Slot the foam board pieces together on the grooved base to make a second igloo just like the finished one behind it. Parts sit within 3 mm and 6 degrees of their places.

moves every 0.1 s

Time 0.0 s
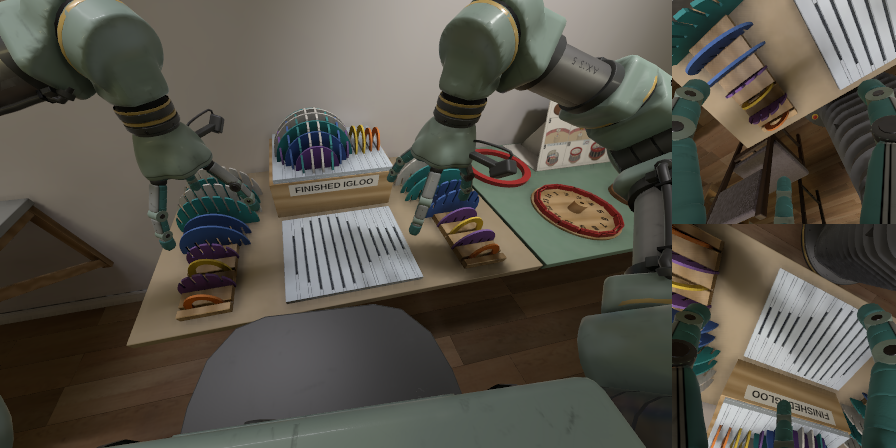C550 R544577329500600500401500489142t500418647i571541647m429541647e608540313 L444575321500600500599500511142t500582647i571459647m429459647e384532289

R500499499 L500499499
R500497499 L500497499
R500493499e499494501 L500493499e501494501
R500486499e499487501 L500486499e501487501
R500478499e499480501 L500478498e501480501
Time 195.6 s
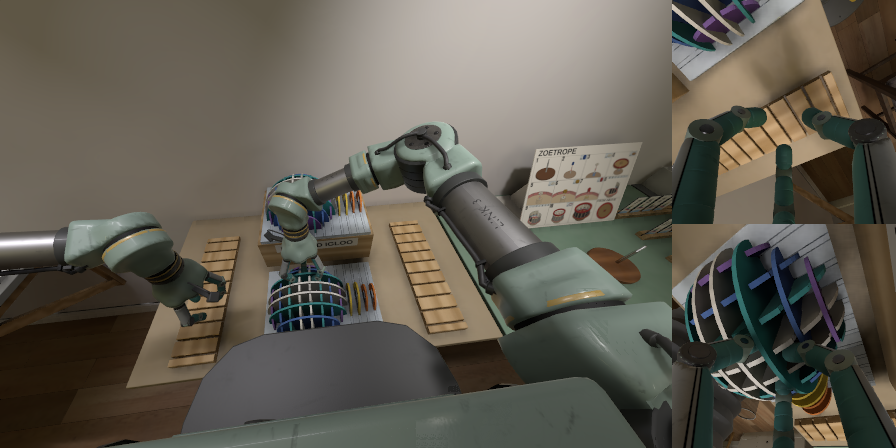C550 R480646326504598481579509560029t500470646i506504644m474515646e541556330 L426632301501600500511500401040t500528647i524486647m476486647e367551270

hold
hold
hold
Rt500501500i500500501
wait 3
R501489498
R501477498
R499458498505500501500
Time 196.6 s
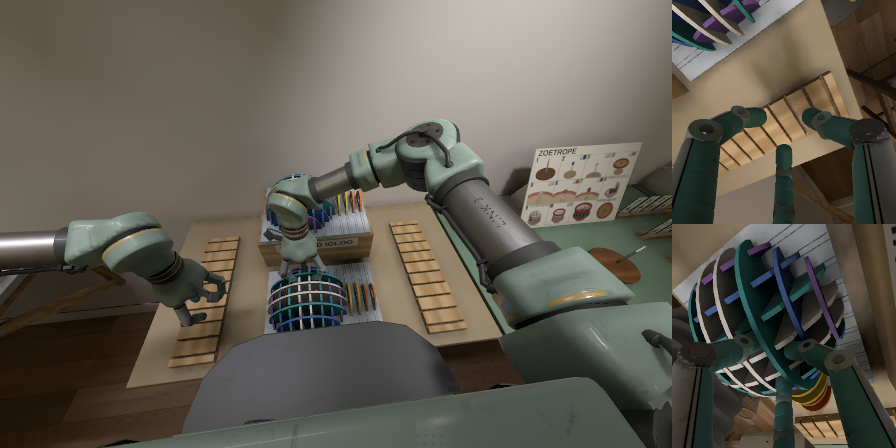C550 R480644326504598481579509560030t500470646i508505645m474515646e541555330 L426632301501600500511500401040t500528647i524486647m476486647e367551270

R496446498509500502500
R488450500512500503500
R483466502512500502500i501500501
R483492502510500502500
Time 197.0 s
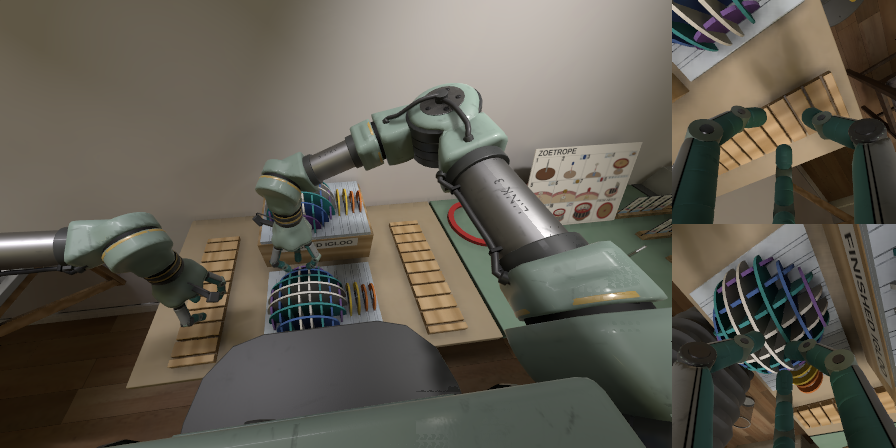C549 R477629327501600493579504561030t500470646i508505646m474515646e541542329 L426632301501600500511500401040t500528647i524486647m476486647e367551270

R488511502508500502500
R495515500505500501500
R499510499
hold
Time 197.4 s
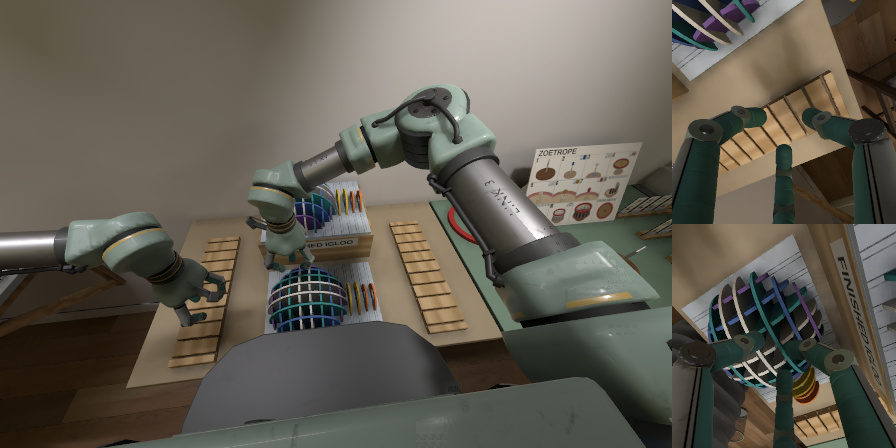C550 R474632328500600500579500561031t500470646i509505646m474516646e538543328 L426632301501600500511500401040t500528647i524486647m476486647e367551270

hold
hold
hold
hold
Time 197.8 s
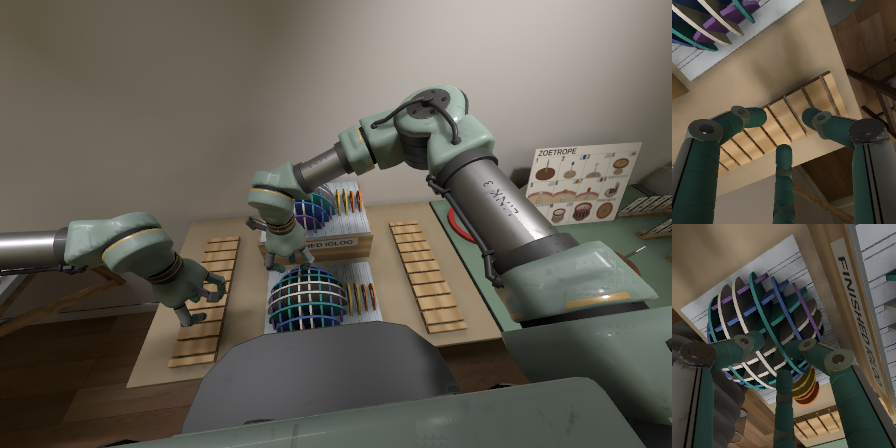C550 R474632328500600500579500561031t500470646i509505646m474516646e538543328 L426632301501600500511500401040t500528647i524486647m476486647e367551270

hold
R503499500
hold
hold
hold
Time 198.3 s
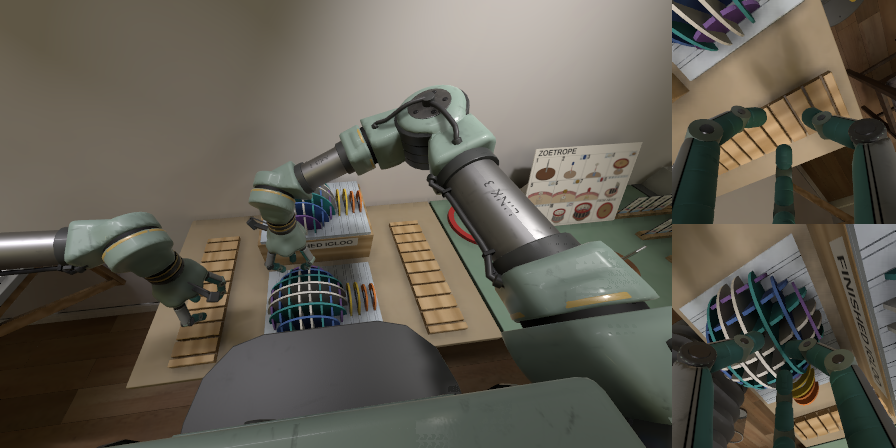C550 R474632328500600500579500561031t500470646i509505646m474516646e538543328 L426632301501600500511500401040t500528647i524486647m476486647e367551270

hold
R501506499
R500514499
R500517498500501500500
R500514499
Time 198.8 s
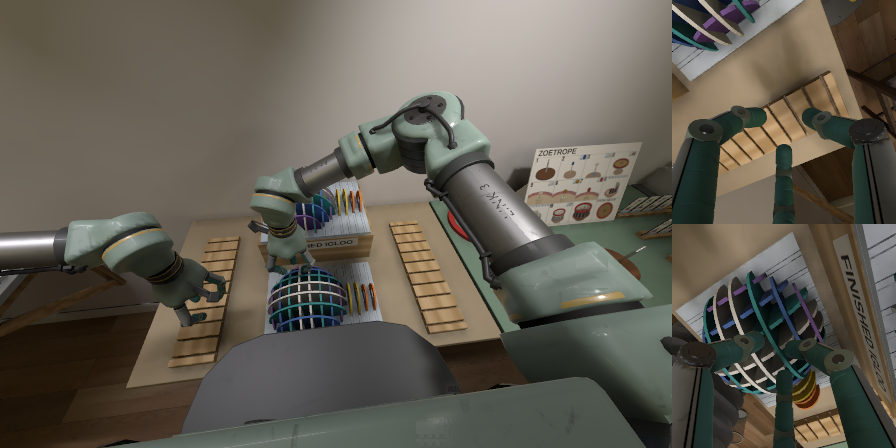C550 R474636328500600500579500561031t500470646i509505646m474516646e537546329 L426632301501600500511500401040t500528647i524486647m476486647e367551270

R501508499
R501504499
R501506498
R500510497
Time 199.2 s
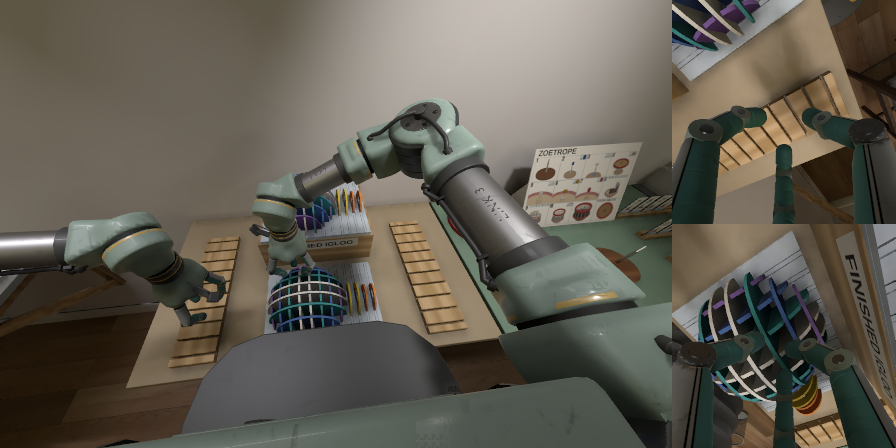C550 R474639328500600500580500560031t500470646i509505646m474516646e537548329 L426632301501600500511500401040t500528647i524486647m476486647e367551270

R500510498
R500504498
R501494499
R501486499
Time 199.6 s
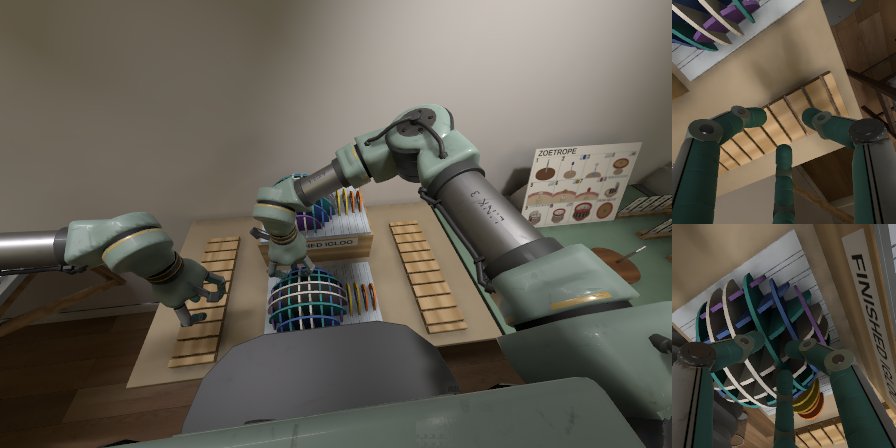C550 R473641327500600500580500560031t500470646i509505646m474516646e536549329 L426632301501600500511500401040t500528647i524486647m476486647e367551270

R501475499
R501469499
R501474498
hold
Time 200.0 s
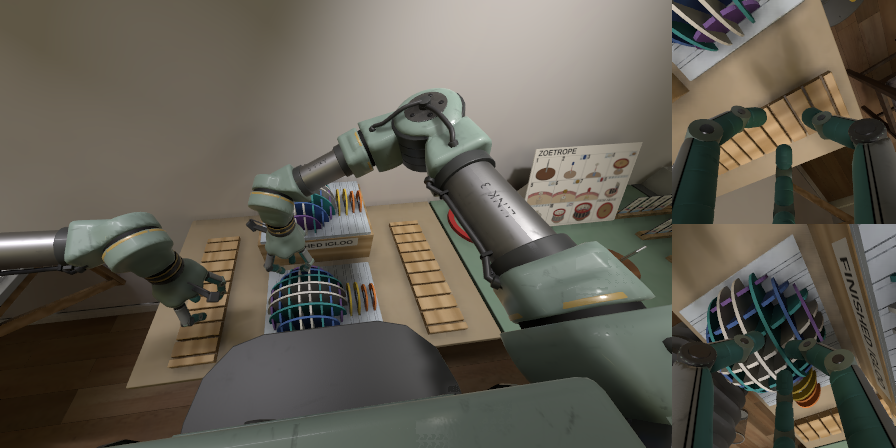C550 R473633327500600500580500561031t500470646i509505646m474516646e537544328 L426632301501600500511500401040t500528647i524486647m476486647e367551270

hold
hold
hold
R507489500t500502500i512507500m502498500
